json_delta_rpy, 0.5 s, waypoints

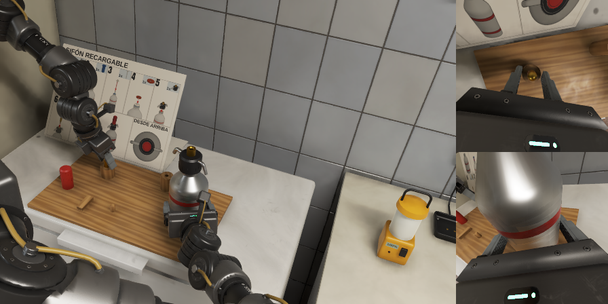R 562 -24 76, 55 77 -31, 81 -58 0, 96. L 519 269 65, 34 0 -94, 1 -100 0, 40. Base. Camera -7 -607 842, 62 52 -58, 69 -72 10

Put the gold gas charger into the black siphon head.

{"right": {"position": {"x": 0.5, "y": -0.2, "z": -0.1}, "rotation": {"roll": 0.0, "pitch": 0.1, "yaw": -0.1}, "grip": 0.78}, "left": {"position": {"x": 0.1, "y": 0.1, "z": 6.7}, "grip": 0.09}, "base": {"forward": 0.1, "left": 0.0, "turn_left": 0.0}}
